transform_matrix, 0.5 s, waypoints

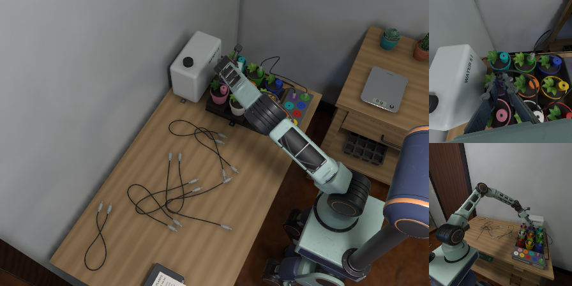R 610 -412 198, 18 -62 -76, -97 -25 -2, 12. Base. Camera 179 608 1511, 22 -44 -87, -89 -45 0
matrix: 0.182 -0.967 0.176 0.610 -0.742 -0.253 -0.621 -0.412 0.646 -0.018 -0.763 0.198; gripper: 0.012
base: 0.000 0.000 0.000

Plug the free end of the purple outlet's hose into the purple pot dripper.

matrix: 0.183 -0.968 0.175 0.609 -0.742 -0.252 -0.621 -0.412 0.645 -0.016 -0.764 0.198; gripper: 0.000
